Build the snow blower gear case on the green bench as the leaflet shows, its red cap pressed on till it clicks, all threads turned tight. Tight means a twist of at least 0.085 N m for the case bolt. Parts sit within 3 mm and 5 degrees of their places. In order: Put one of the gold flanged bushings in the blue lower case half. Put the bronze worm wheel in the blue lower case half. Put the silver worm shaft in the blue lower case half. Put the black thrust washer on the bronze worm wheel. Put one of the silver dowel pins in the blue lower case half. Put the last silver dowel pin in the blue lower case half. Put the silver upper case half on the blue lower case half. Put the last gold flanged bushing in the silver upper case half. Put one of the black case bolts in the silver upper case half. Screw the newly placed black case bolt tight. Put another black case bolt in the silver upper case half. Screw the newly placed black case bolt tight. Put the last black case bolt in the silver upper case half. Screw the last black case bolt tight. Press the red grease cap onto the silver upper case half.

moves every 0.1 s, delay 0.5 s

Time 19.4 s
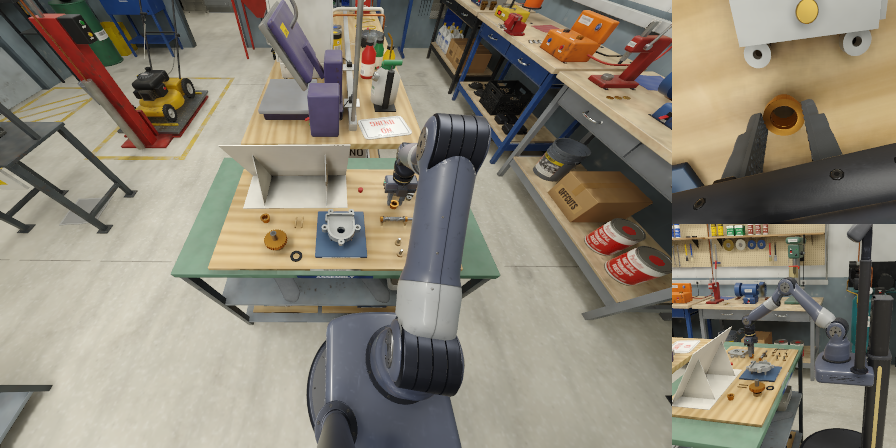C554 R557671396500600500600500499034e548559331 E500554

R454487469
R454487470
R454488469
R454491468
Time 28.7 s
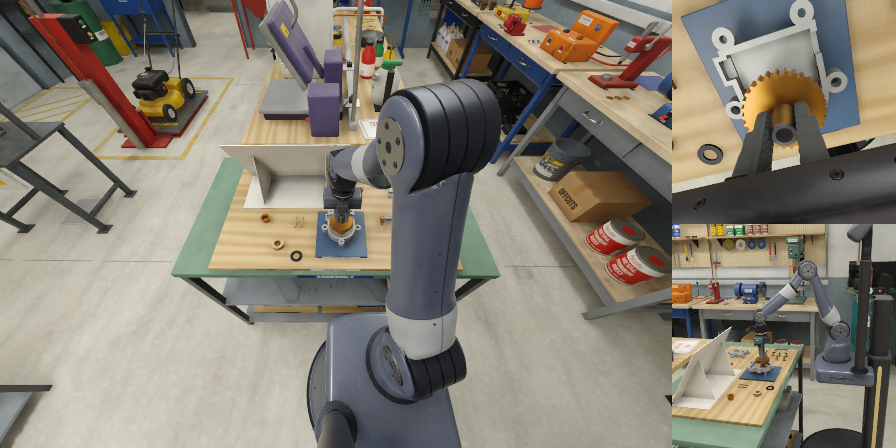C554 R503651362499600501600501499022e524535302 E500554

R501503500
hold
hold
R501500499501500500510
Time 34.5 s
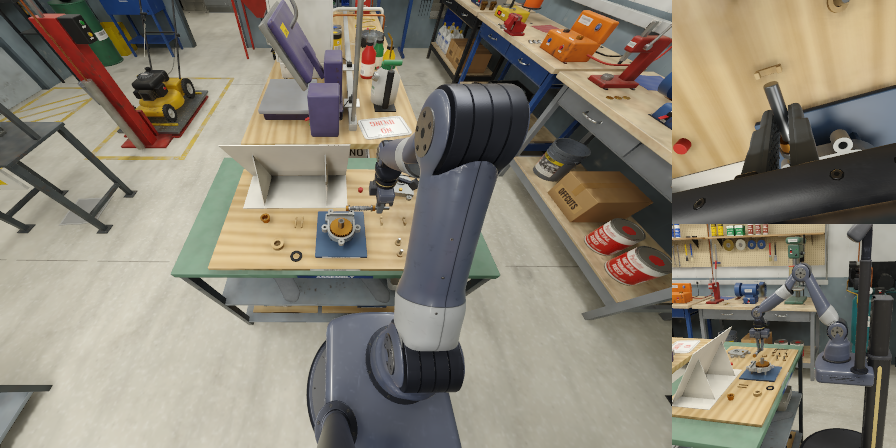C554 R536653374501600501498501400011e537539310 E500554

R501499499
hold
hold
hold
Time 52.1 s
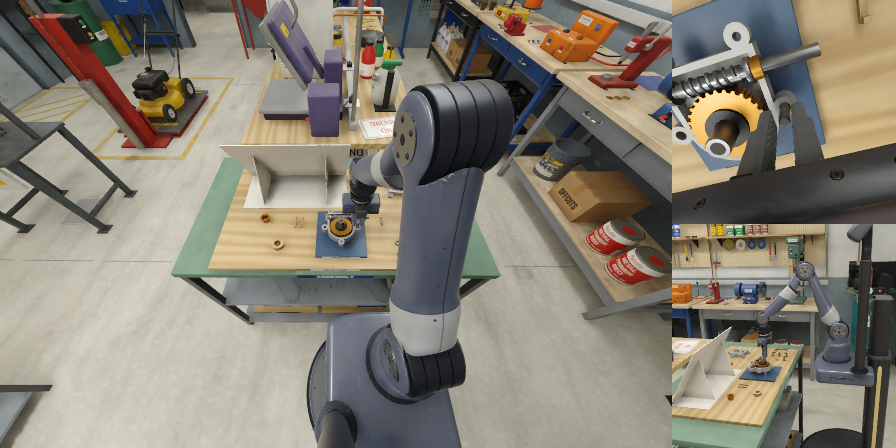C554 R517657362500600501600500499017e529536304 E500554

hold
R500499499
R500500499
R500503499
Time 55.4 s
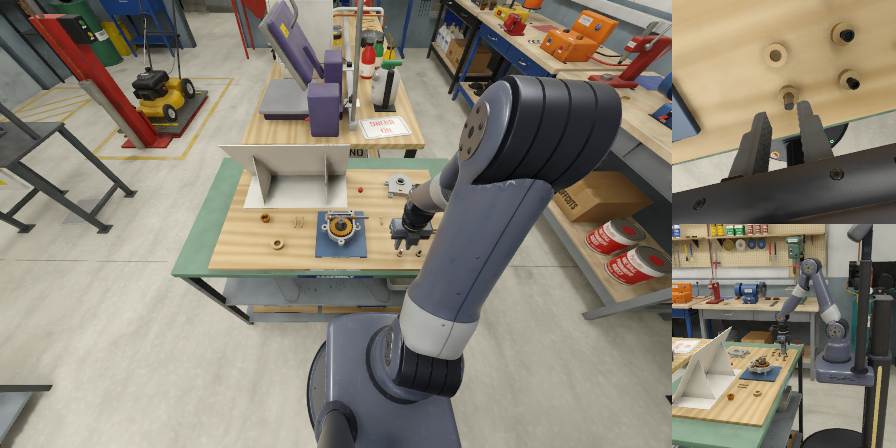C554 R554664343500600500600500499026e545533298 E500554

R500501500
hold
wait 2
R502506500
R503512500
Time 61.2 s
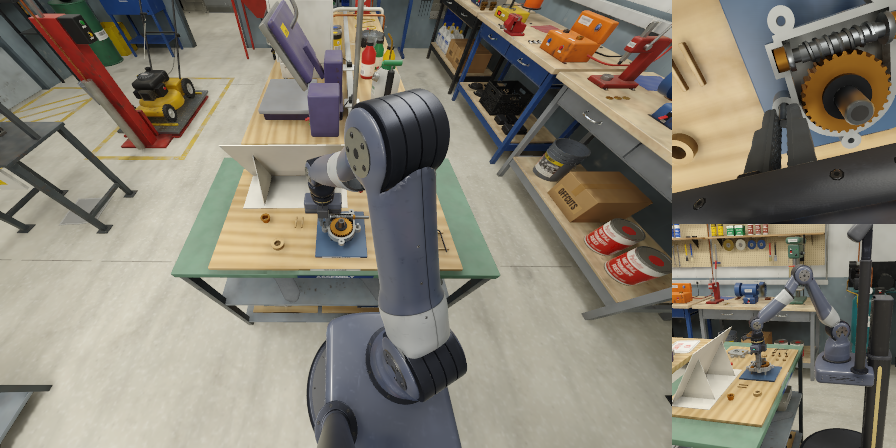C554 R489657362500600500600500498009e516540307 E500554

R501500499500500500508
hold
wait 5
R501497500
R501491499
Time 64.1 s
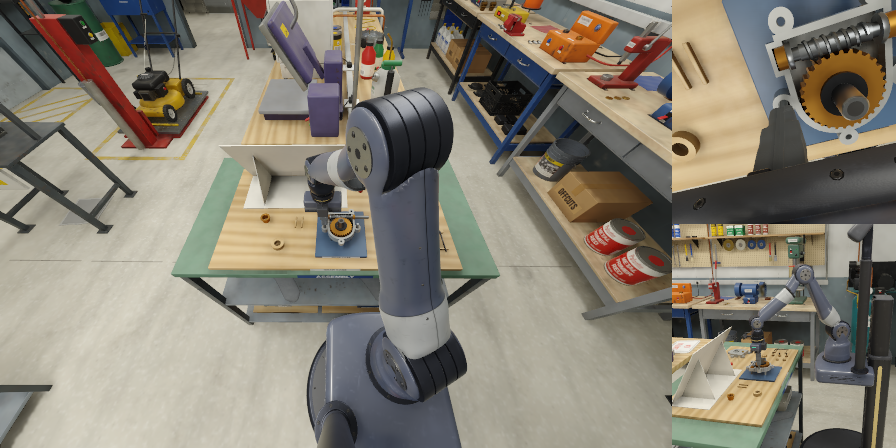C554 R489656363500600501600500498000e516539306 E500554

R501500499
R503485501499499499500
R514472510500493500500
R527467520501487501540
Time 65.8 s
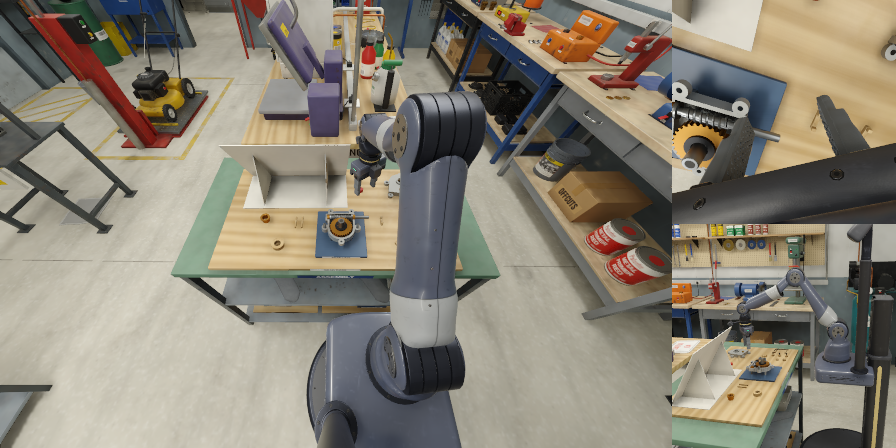C554 R527645393499600500580501560060e533545318 E500554

R541508533501479500500
R538518530501481500500
R532528525500484500500
R521533516500490500500
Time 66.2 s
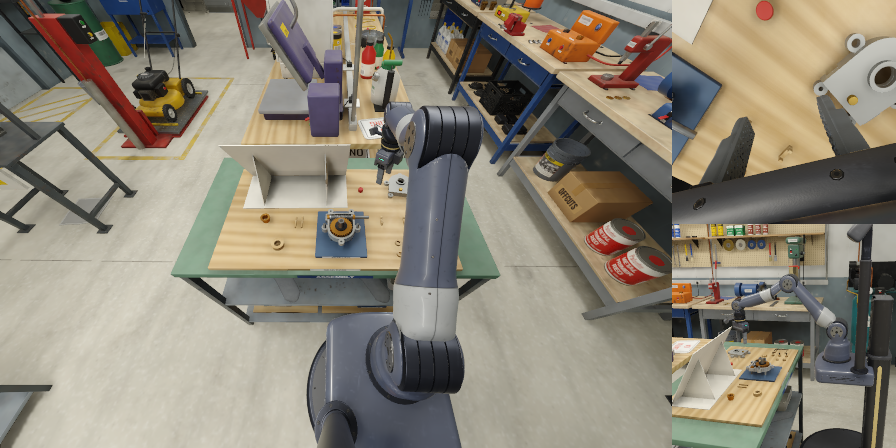C554 R545645407500600499556501583060e541555329 E500554

R509531508501495500500
R503517502
R501506500
hold
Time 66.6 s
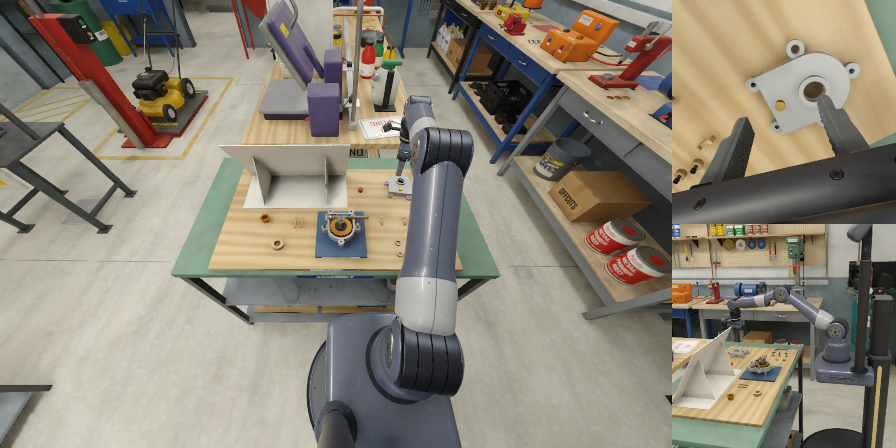C554 R563649421500600500528500596060e550571339 E500554

hold
hold
hold
R499499499
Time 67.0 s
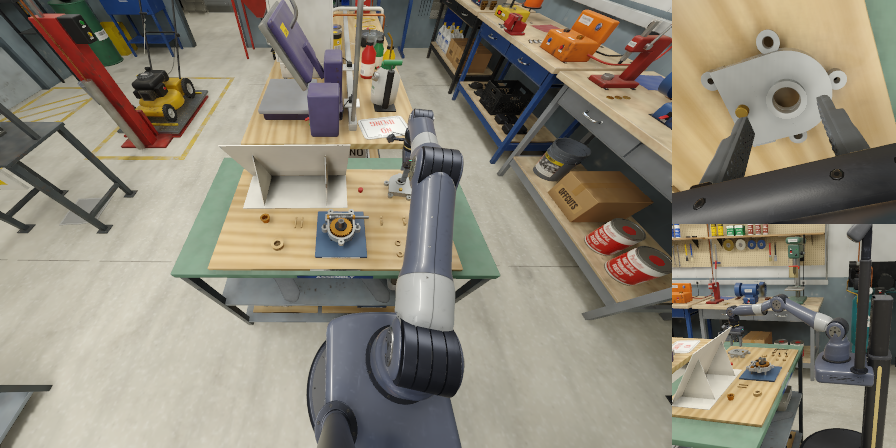C554 R569661426499600500518500598060e554584344 E500554

R498498499
hold
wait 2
R501509500
R501518500
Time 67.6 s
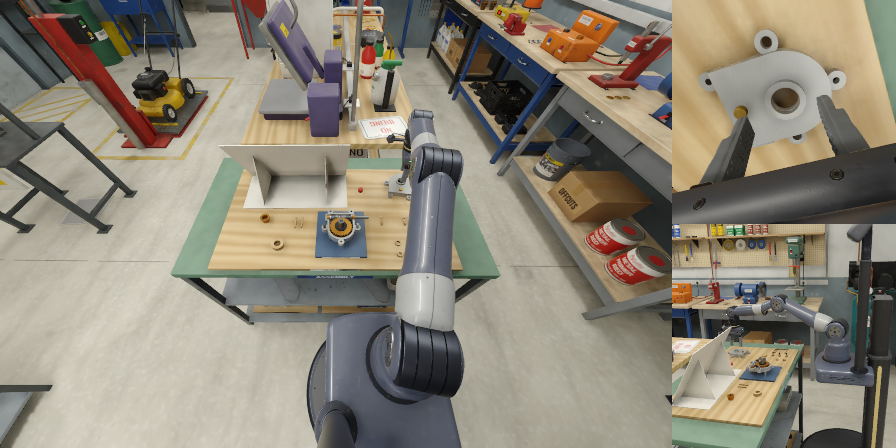C554 R569662426500600500519500598060e553584344 E500554

R501522500
R500517500
R500510499
hold
hold
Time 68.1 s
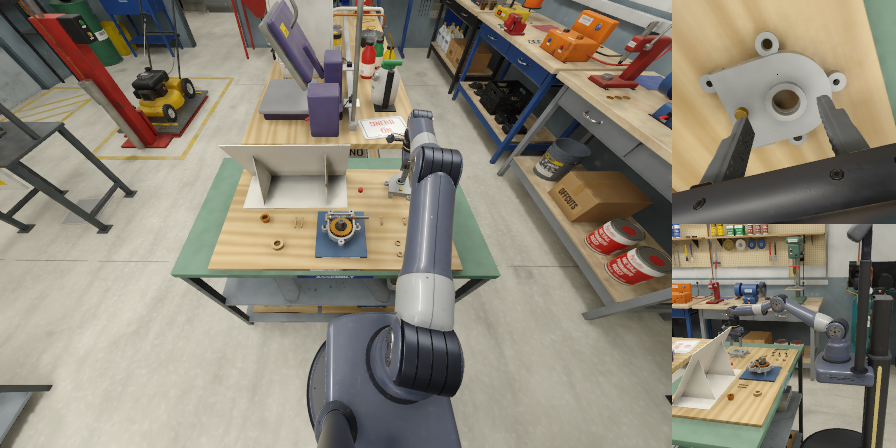C554 R568662426500600500519500598060e553584345 E500554

R500499499500499500460
R500499499500499500460
R500499499500500500460
R500499499500500500460
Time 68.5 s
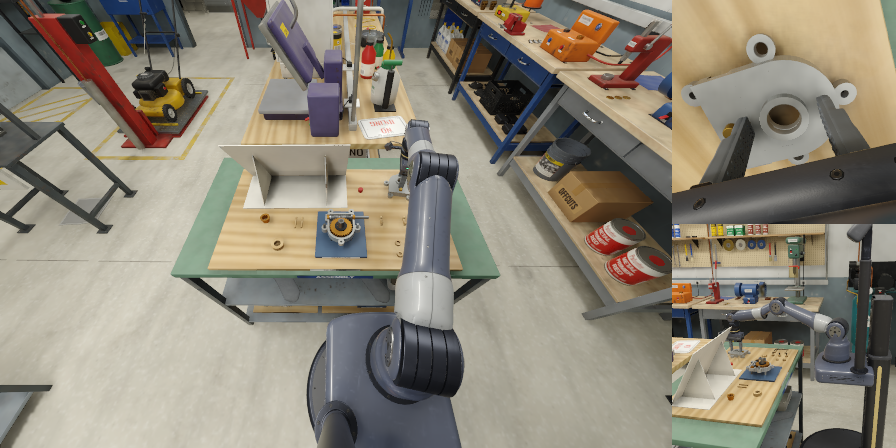C554 R568670426500600500519500598060e554588346 E500554

R500499499500500500460
R500499499500500500490
R500499499500500500490
R500499499500500500490
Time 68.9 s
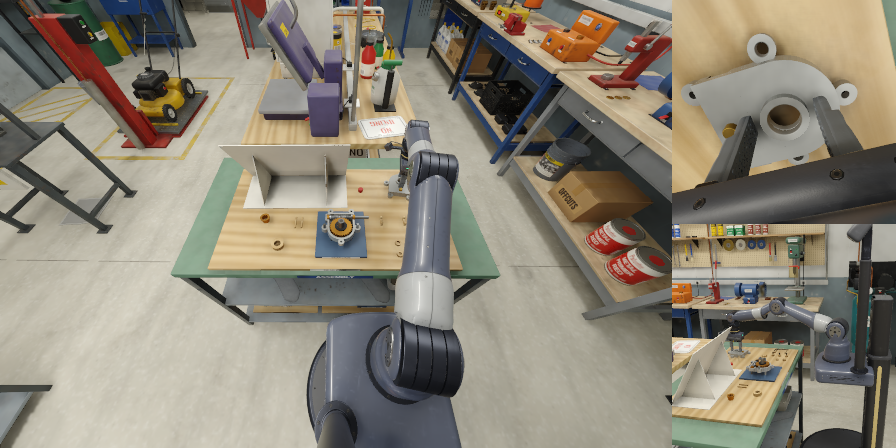C554 R568670426500600500518500598049e554588346 E500554

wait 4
R494487493500508500500
R487475486500517500500
R480470479500525500500
R477476474500531500500
R474480472500534500500
R474483472499534500500
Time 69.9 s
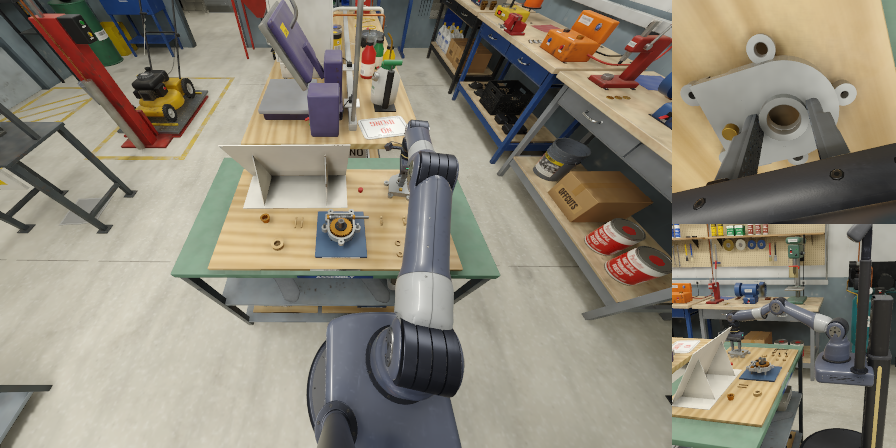C554 R568670427500600500518500598042e554588346 E500554

R474486473499534500500
R474487473499534500500
R474488472500535501500
R474488473500535501500
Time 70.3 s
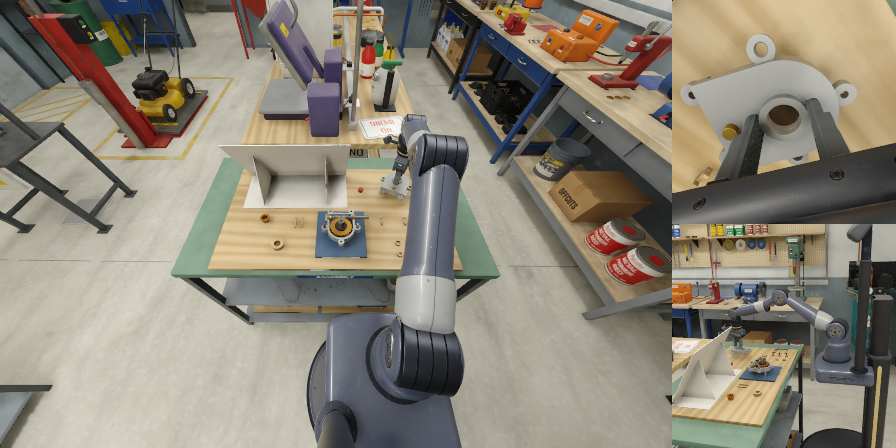C554 R561661419500600501551499586042e549571339 E500554

R474487473499533501500
R474487472499534500500
R474487472500535500500
R475488473500534501500
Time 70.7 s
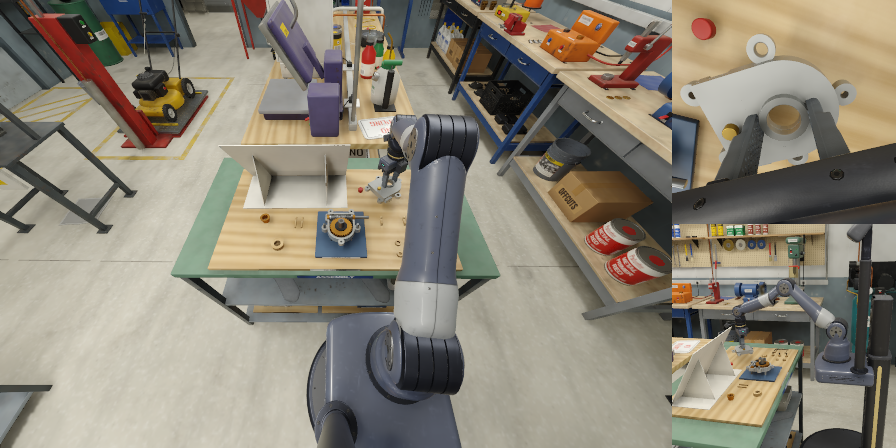C554 R551656409500600501584499555042e543558331 E500554

R475488473500534501500
R475488474500534500500
R474487472499535500500
R475487473500534501500
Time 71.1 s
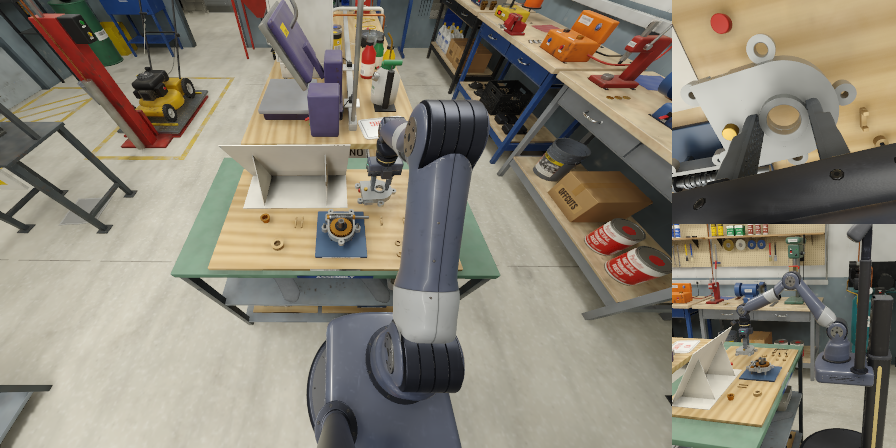C554 R538650396500600501600500499042e538548322 E500554

R475488473500535501500
R474489473500535501500
R475491473500534501500
R475493473500533501500
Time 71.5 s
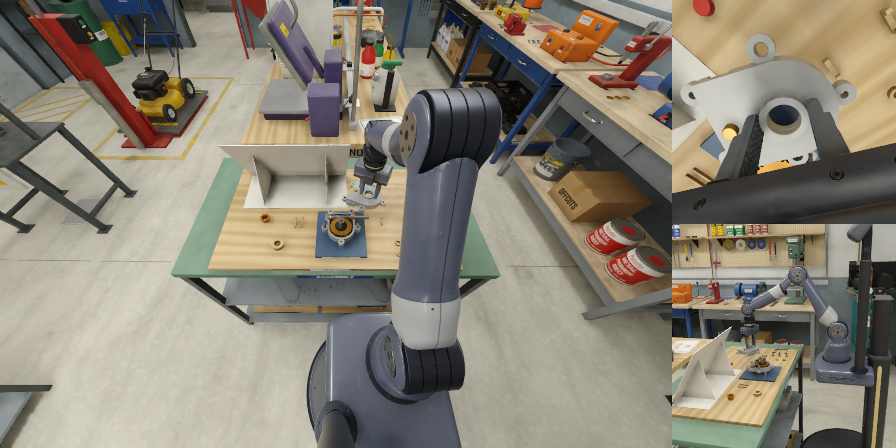C554 R526646385500600501587501450042e533541312 E500554

R476502474500533501500
R479512477500529500500
R488522486499518500500
R496526495
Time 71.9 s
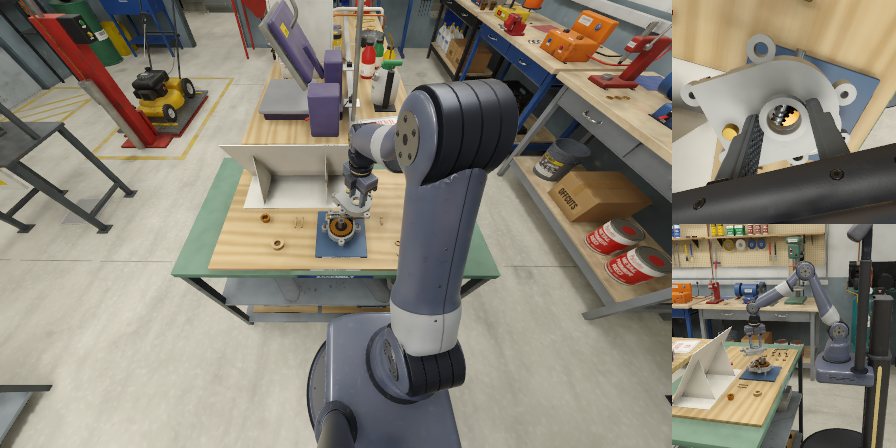C554 R515641373499600501550501413042e529535303 E500554

R501517500
R501504500
hold
hold
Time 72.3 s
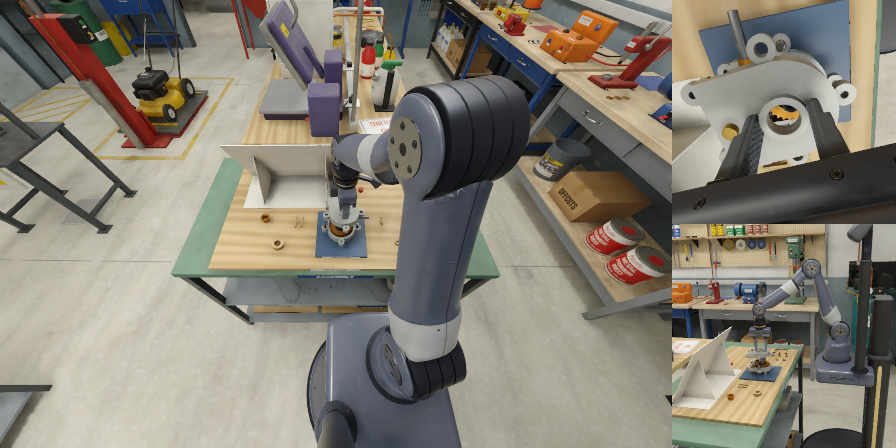C554 R504643363499600501504501400042e526533297 E500554

hold
hold
R502498499
hold
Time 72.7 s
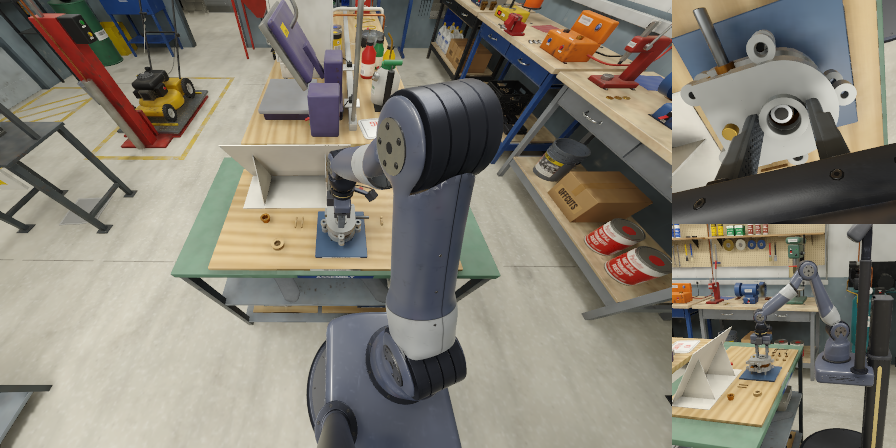C554 R503651361499600500498500400042e524535301 E500554

hold
R501498500
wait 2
R501498500501500500500
R502499500501499500500
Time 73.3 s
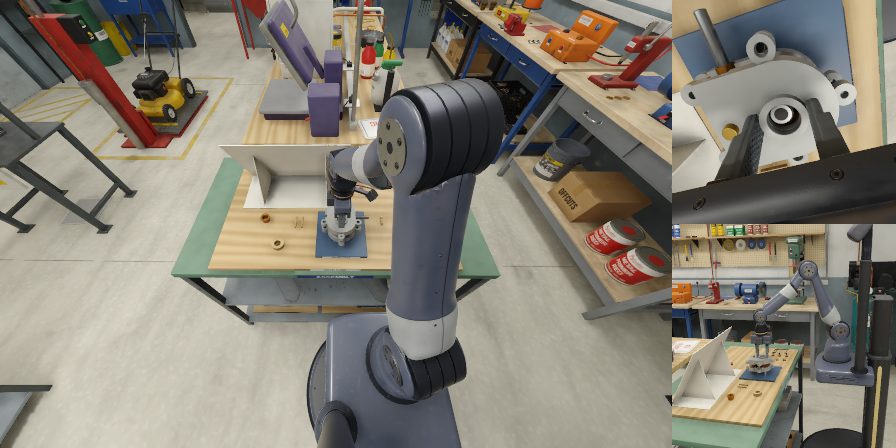C554 R503650361499600500499500400042e524535301 E500554

R502500500501499500500
R501501500
R500502499
R500503499
R501506499
R501509499
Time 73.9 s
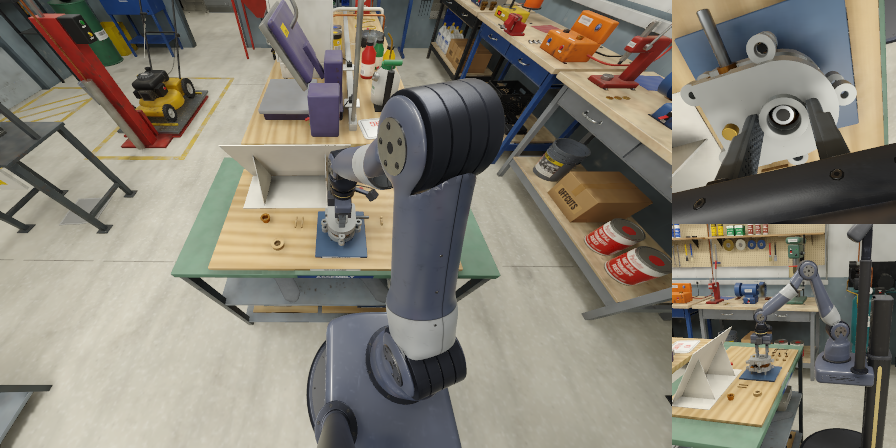C554 R503651362499600501500501400042e524535301 E500554

R501511499
R501510499
R501505499
hold
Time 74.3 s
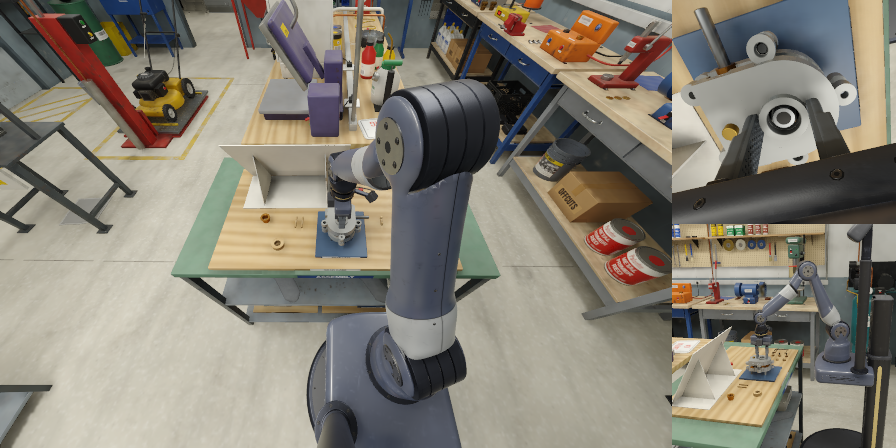C554 R503653362499600501499501400042e524535302 E500554

hold
R501506500500499500510
hold
hold
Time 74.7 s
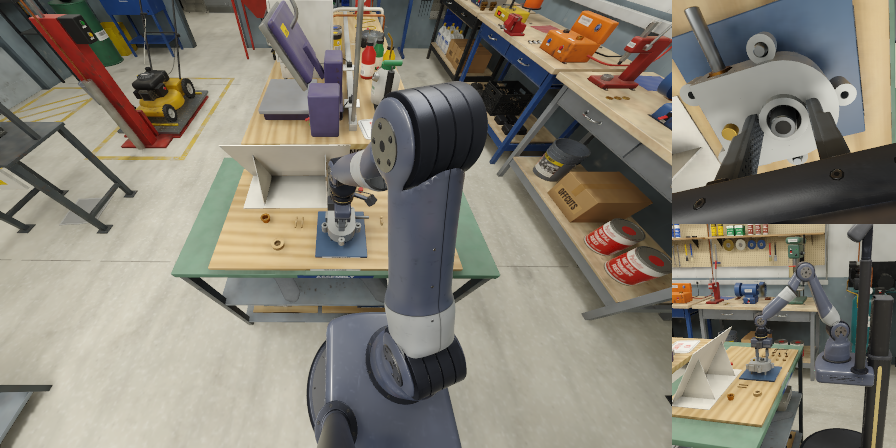C554 R503656362499600501499501400042e523537305 E500554

R502506496500500500500
R501498496
R500483496500499500500
R488473501501492500500
R469477507500480500500
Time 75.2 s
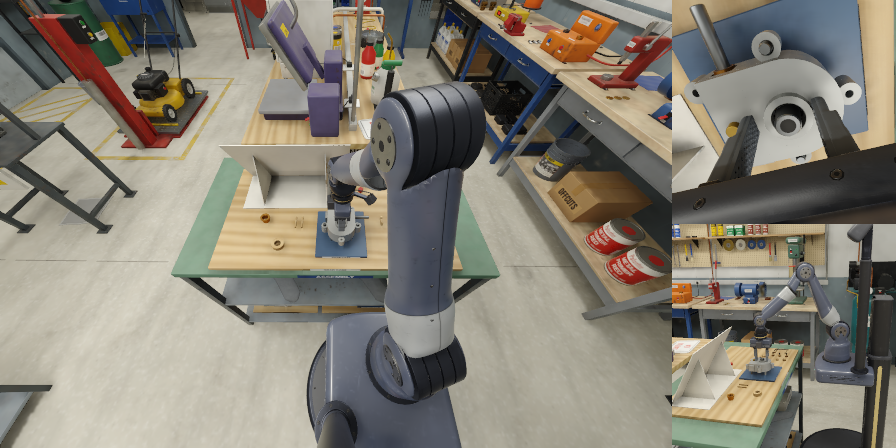C554 R503656363499600502500502400051e523537305 E500554

R455488512500471500504
R449499514500468500500
R448505513500468500500
R447508513500467500500
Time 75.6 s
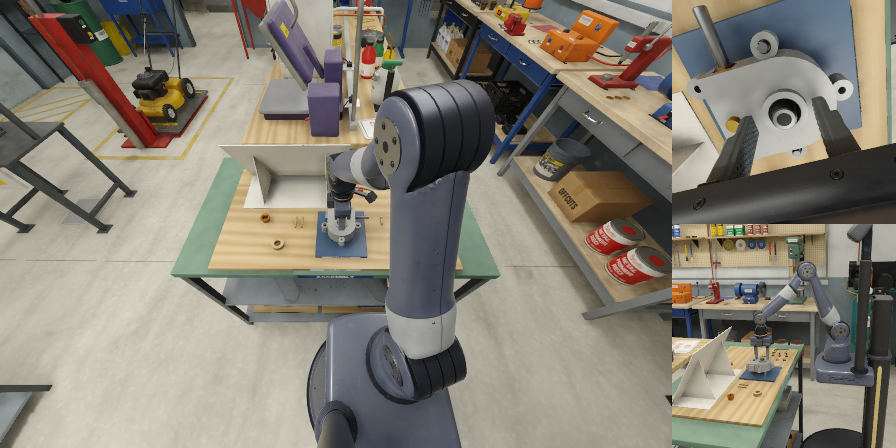C554 R502651362499600501502501400052e523536303 E500554

R449508513500468500500
R448509514500467500500
R449508514500468500500
R449509513500467501500
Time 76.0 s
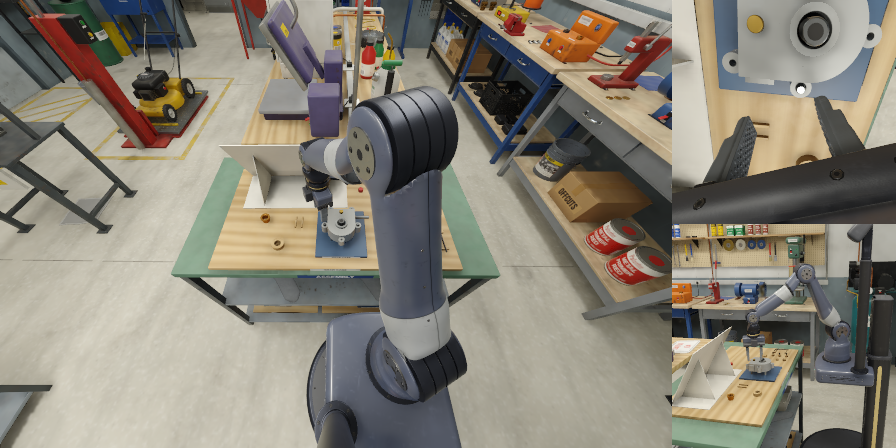C554 R483648367500600501543501410056e516538304 E500554

R450511513500468501500
R450514513500468501500
R458519511500474500500
R471523507500482500500
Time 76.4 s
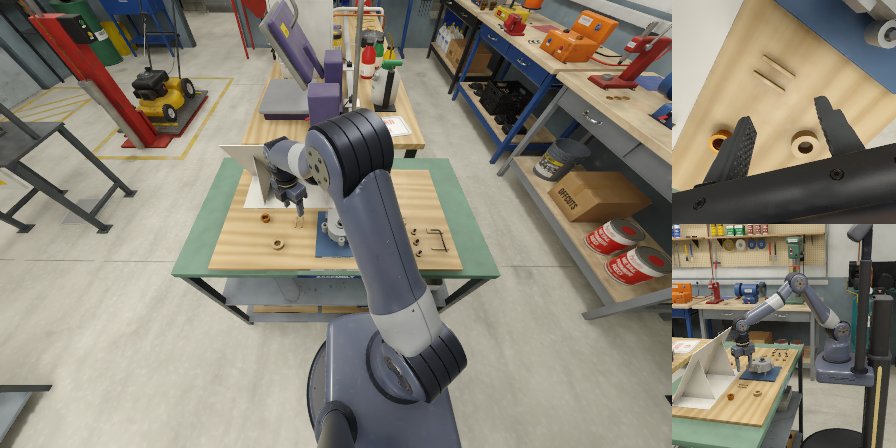C554 R463651373500600501577500436056e503548312 E500554

R484519504500489501500
R494508501
hold
hold
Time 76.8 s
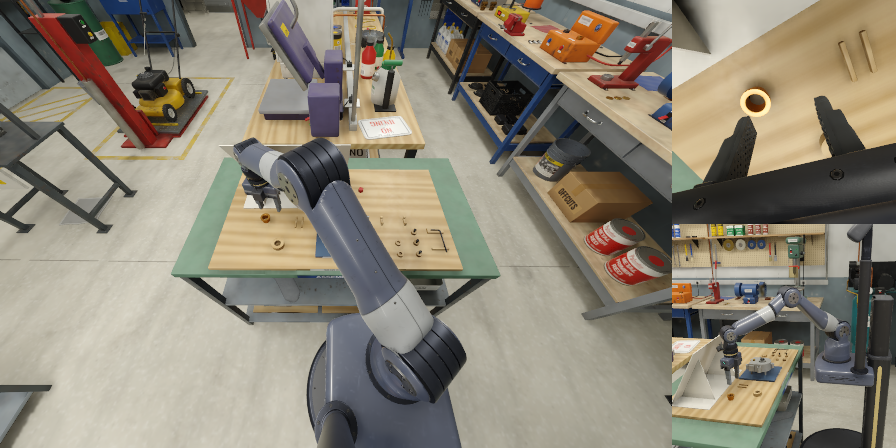C554 R438658379500600500599500485056e490563318 E500554

hold
R501506497
R501514496
R500517496
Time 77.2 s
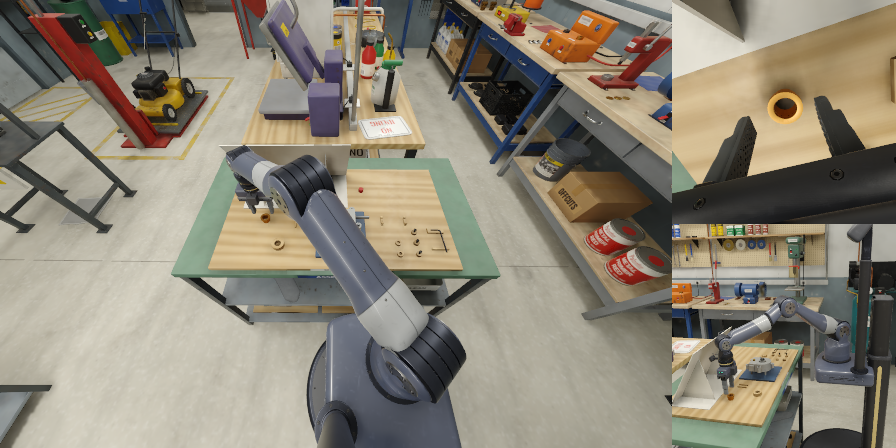C554 R431664381500600500600500499056e484573322 E500554

R500514498
R501508499
hold
hold
R501499499500500500460
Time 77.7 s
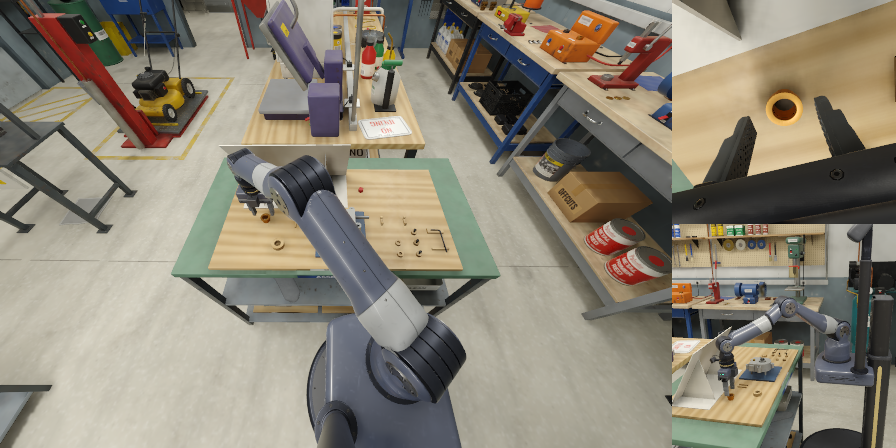C554 R431668380500600500600500498056e484574322 E500554

R501499499500500500460
R501499499500500500460
R501499499500500500460
R501499499500500500465
